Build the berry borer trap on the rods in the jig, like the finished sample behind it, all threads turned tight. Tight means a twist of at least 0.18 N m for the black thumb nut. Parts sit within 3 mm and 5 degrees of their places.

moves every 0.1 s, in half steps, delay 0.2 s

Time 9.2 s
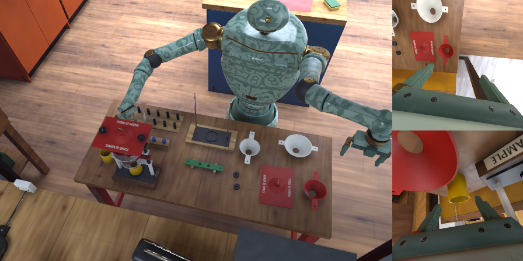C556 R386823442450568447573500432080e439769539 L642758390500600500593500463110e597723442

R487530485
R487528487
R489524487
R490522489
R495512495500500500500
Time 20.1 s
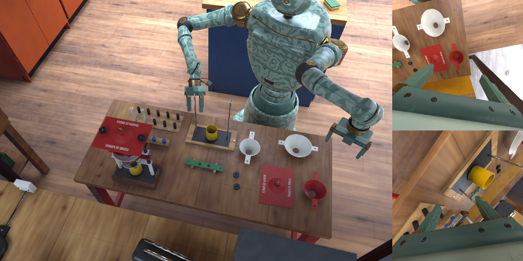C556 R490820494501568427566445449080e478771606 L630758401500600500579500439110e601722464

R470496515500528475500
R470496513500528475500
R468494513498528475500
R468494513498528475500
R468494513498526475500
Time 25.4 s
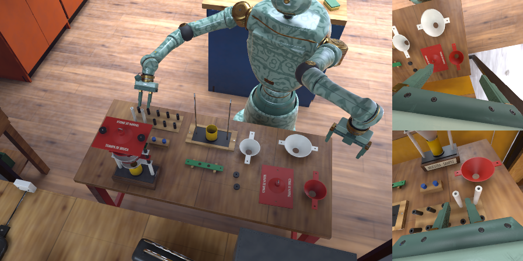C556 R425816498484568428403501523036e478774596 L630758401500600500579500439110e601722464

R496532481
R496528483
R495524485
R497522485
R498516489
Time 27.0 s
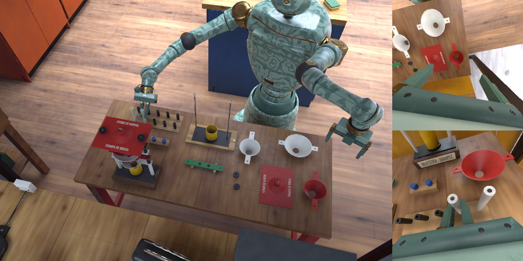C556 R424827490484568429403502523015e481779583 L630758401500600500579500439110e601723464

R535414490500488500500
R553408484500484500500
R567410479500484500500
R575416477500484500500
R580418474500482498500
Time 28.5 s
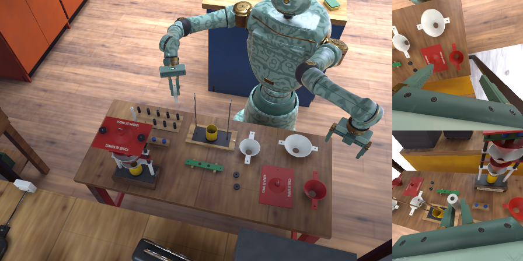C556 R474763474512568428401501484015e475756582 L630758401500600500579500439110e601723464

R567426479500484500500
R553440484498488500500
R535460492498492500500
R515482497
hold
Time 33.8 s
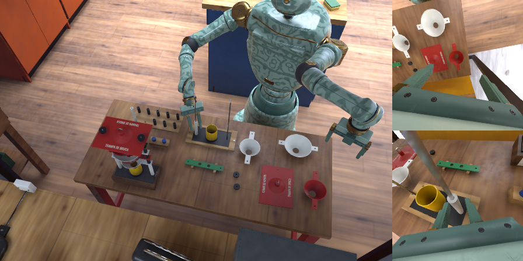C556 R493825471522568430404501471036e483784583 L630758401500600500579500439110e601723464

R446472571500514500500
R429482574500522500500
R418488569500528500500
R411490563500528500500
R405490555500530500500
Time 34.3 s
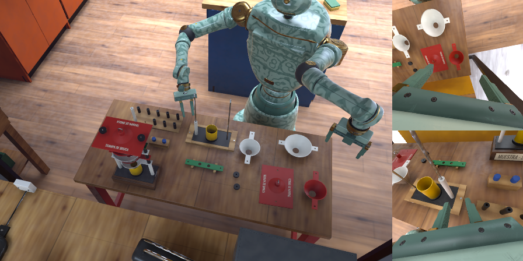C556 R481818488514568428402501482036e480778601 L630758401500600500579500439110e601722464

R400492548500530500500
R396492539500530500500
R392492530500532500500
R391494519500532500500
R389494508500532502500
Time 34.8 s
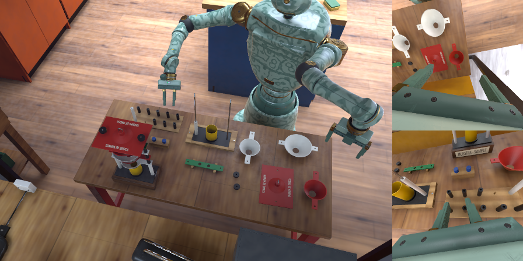C556 R455816502494568427400501510036e480773612 L630758401500600500579500439110e601722464

R389494498500532502500
R389494490500532500500
R403494485502526500500
R426496484501520502500
R453496489500514502500
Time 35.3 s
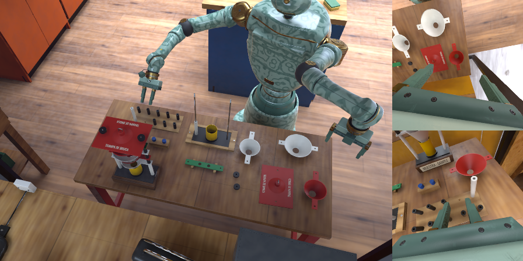C556 R425815503474568432407502538036e478774603 L630758401500600500579500439110e601723464

R481498493
R497498497
hold
hold
hold
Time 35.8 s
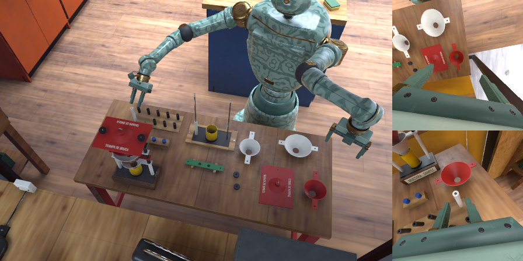C556 R413815501467568435412502547036e478774594 L630758401500600500579500439110e601723464

R497514493
R494528484
R491534479
R490532481
R491530486
R493526486
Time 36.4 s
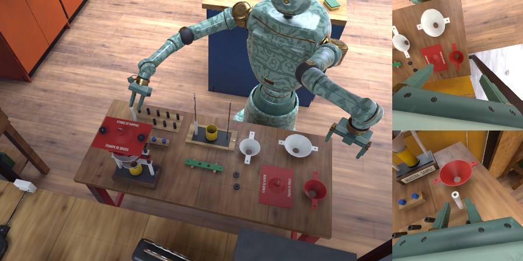C556 R412820498467568435412502547036e479776589 L630758401500600500579500439110e601723464

R493524486
R495522488
R496512493
hold
hold
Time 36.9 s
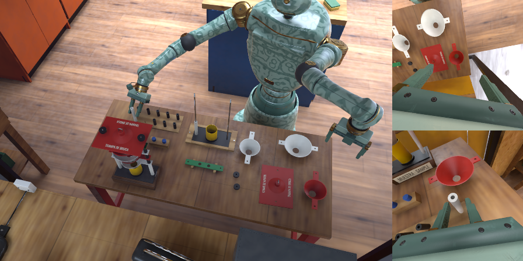C556 R410827494467568435412502547036e481778579 L630758401500600500579500439110e601723464

hold
R501498502500500500474
hold
hold
hold
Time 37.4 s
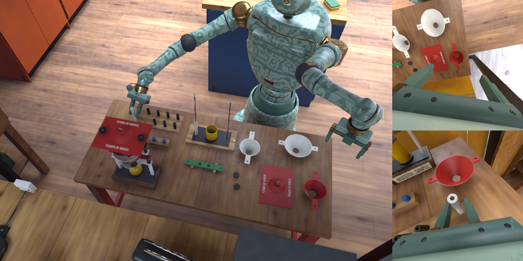C556 R410828494467568435412501547017e481777578 L630758401500600500579500439110e601723464

R500494500
R502474500500498500494
R504446499500496500504
R518420500500492500500
R536406503500486500500
R557406501500480500500
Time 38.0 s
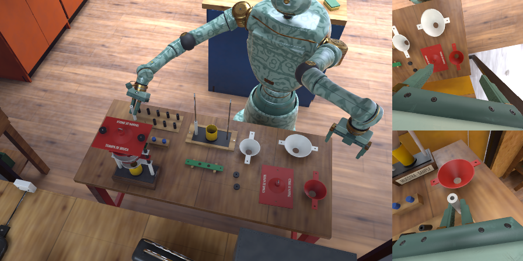C556 R410822493467568435411501546015e480775580 L630758401500600500579500439110e601723464

R574414501500478500500
R584420500500478500500
R591426497500478498500
R594432496500478498500
R596434494500478498500
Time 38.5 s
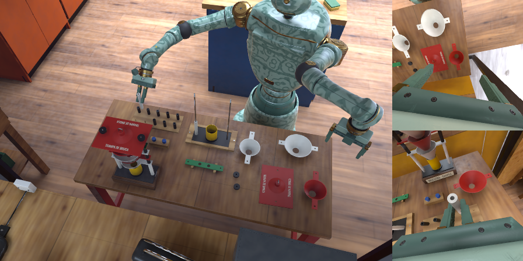C556 R426798493477568430405500531015e476768594 L630758401500600500579500439110e601722464

R599436491500478500500
R600438487500478500500
R600440485500478498500
R603444483500476498500
R604446479500476498500
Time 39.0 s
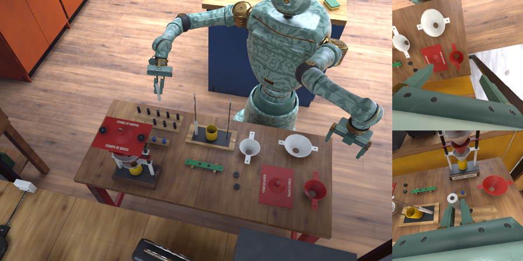C556 R451781491491568427401500512015e475762600 L630758401500600500579500439110e601723464

R602446477498476500500
R601448473498476500500
R602450471500476500500
R601454466500476498500
R600454462500476498500
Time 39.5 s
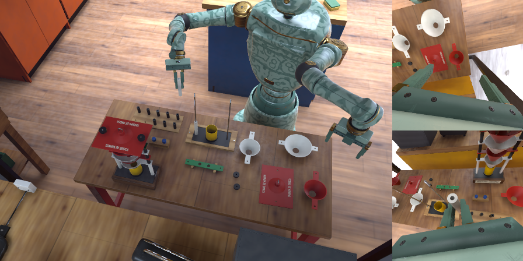C556 R478766486507568427400500491015e474757594 L630758401500600500579500439110e601723464

R598454458500476500500
R597456455500476500500
R597458453500476500500
R594460450498476500500
R591462446498476500500
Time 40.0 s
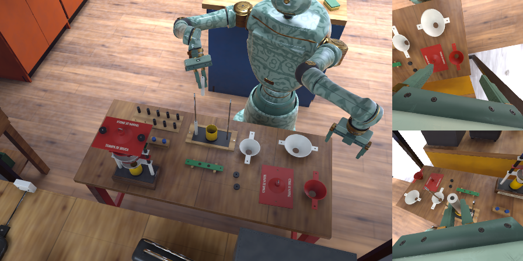C556 R505754475523569431405501469015e476751576 L630758401500600500579500439110e601723464

R589464445500478500500
R573472454500482500500
R553480465498486500500
R527490482
R507496496498498500500
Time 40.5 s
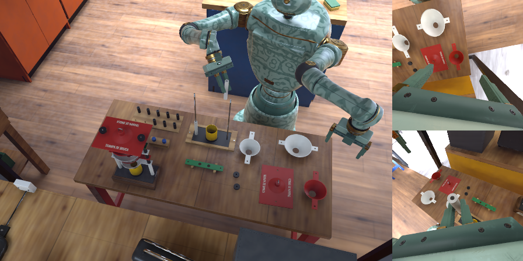C556 R528745461536569438413500450015e485744555 L630758401500600500579500439110e601723464

hold
R500498502
R501498502
R504498511
R504500519
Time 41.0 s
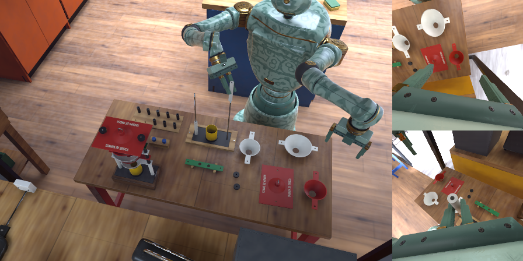C556 R532744459539568438415500447015e487743552 L630758401500600500579500439110e601723464

R504506519
R504510511
R501510504
R501510502
R501512502
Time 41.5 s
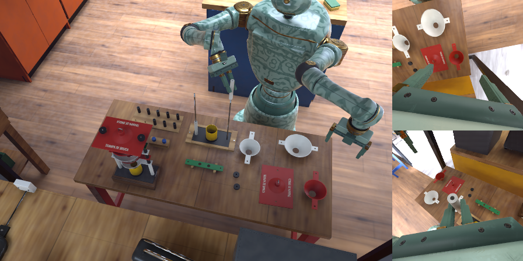C556 R533745462539568438415500447015e486744555 L630758401500600500579500439110e601722464

R502514500
R500508500
hold
hold
R501524502
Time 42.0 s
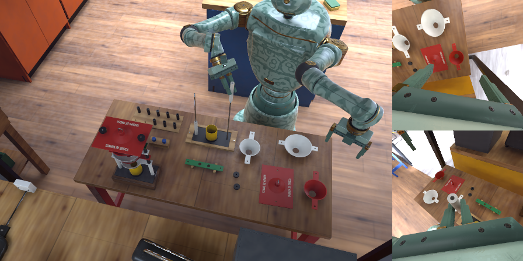C556 R533748462539568438415500447015e485746555 L630758401500600500579500439110e601723464

R501548502
R500564502
R500568500
R500572500
R500572502
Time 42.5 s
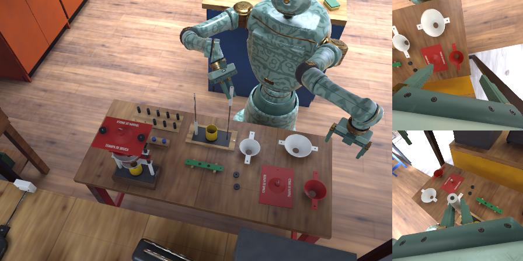C556 R533757462539568438415500447015e484752557 L630758401500600500579500439110e601723464

R500572502
R500572502
R500572502
R500572502
R500570502
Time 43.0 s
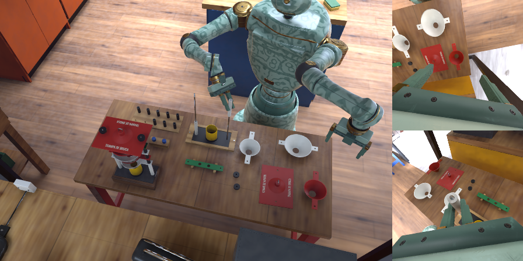C556 R533777462539568438415500447015e484764560 L630758401500600500579500439110e601722464

R500572502
R500572502
R500570500
R500572502
R500572502
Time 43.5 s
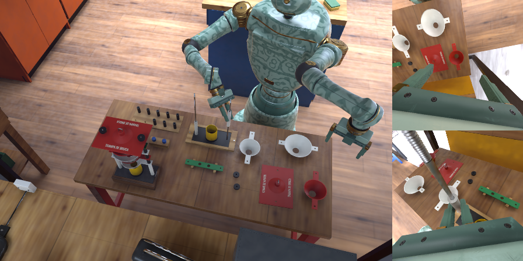C556 R533796462539568438415500447015e485774564 L630758401500600500579500439110e601722464

R500572502
R500570502
R500564502
R500554502
R500538502
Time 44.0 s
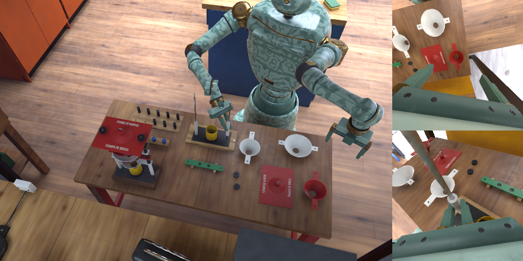C556 R533816462539568438415501447014e489784566 L630758401500600500579500439110e601723464

R500524502
R500510500
hold
hold
hold
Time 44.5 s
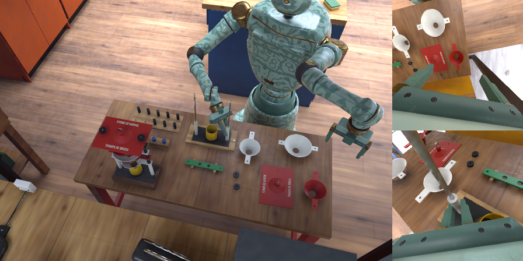C556 R533825462539568437415501447014e491788567 L630758401500600500579500439110e601722464

R500504502502500500522 L500498500500500500460
L500498500500500500460
L500498500500500500460
R502496500 L501498502
hold
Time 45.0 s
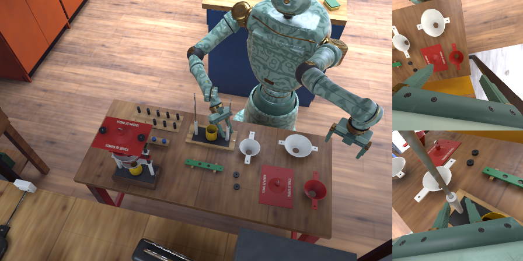C556 R532826462539568438415501447036e491788567 L630758401500600500579500439110e601722464

hold
L500500500500500500460
L500500500500500500460
L501500502500500500478
L501498502
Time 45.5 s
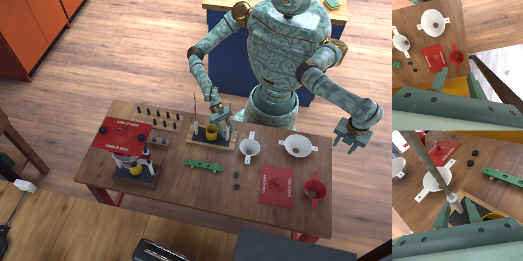C556 R533826462539568438415501447036e491788567 L630758401500600500579500439033e601722464

hold
hold
R496490509
R486478525
R482470543
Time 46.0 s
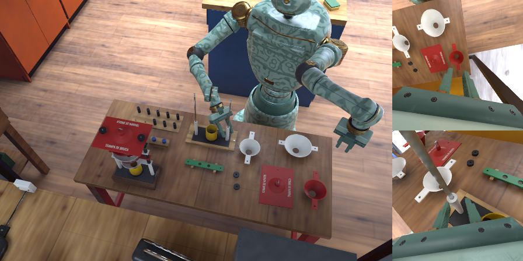C556 R533825462539568438415501447036e491788567 L630758401500600500579500439024e601722464

R486470560e476494556
R498476578
R514488590
R522498598
R525500601
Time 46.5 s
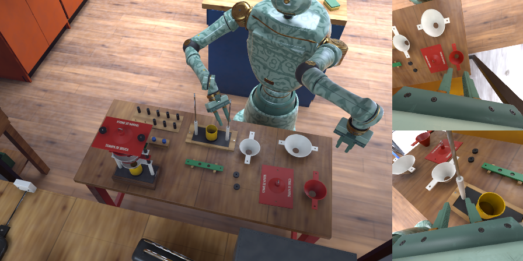C556 R530819477539568438415501448036e485786579 L630758401500600500579500439024e601722464

R524500590
R518500570
R512500544
R506500520
hold
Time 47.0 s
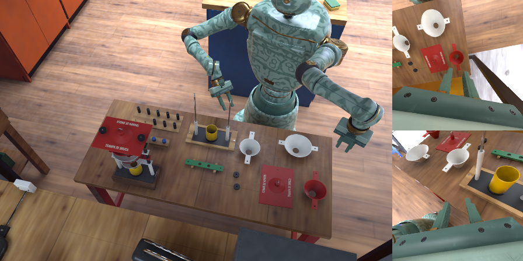C556 R535819500539568438415501448036e483785600 L630758401500600500579500439024e601722464

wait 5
L501498502
hold
hold
hold
L500500500
L499500498
L495504495498500501500
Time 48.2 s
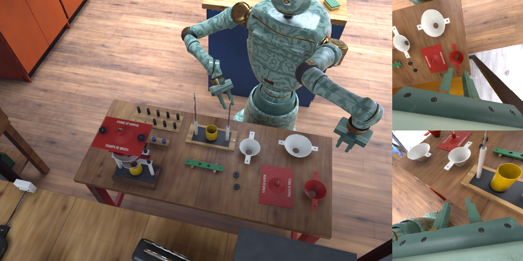C556 R535819501539568438415501448036e483784602 L630758401500600500579500439024e601722464

L492506492495500503500e495520497
L489510487493502503500e493528494
L484512482491502502500e493528494
L476516478489504504500e491534494
L471518477486506505500e489542495
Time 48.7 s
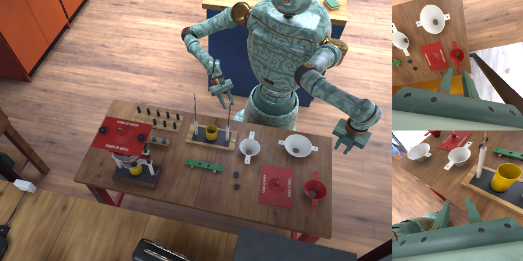C556 R535819501539568438415501448036e483784602 L628759399499600497579499439024e600726464

L465520475486508505500e489548495
L459522474486510505500e491554496
L451528472484514506500e490560498
L442532474484516506500e490564500
L433536478484522506500e491572502
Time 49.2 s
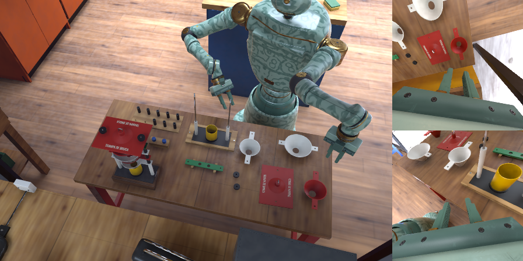C556 R535819501539568438415501448036e482784602 L620765393495599486575495434024e598737462

L422542483484528506500e492576506
L411548493486532509500e495580511
L404554506489536510500e499584514
L393566520493542511500e502586519
L398564529494550509500e506580520
